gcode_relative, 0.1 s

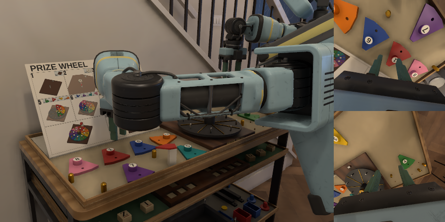R 519 -140 191, 0 0 -100, -26 -97 0, 50. L 476 446 78, -1 0 -100, -45 89 0, 38. Base. Camera -234 851 408, 73 -61 -30, -64 -77 2

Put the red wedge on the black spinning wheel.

T2 G91 G1 X1.1 Y6.3 Z-4.2 A-0.3 B-0.1 C0.5 S38.4
